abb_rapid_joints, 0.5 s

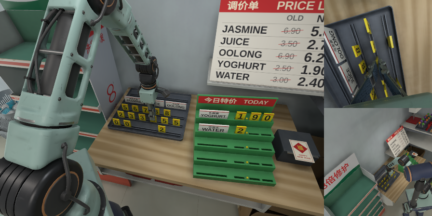R joints -40 43 0 104 0 32 -94, 405 315 55, 0 1 -100, -72 -70 -1, 5. Torso joints 436. Base. Camera 155 -230 658, 36 64 -68, 85 -53 -5
MoveAbsJ [-39.7,43.0,0.2,104.2,0.0,32.4,-94.5], vmax, fine, tool0;
g_MoveTo 4.9;
Set_torso [436.4];
Set_base [0.0,0.0,0.0];

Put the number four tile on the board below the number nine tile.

MoveAbsJ [-38.0,33.6,-0.8,107.2,1.2,38.9,-98.0], vmax, fine, tool0;
g_MoveTo 0.0;
Set_torso [437.3];
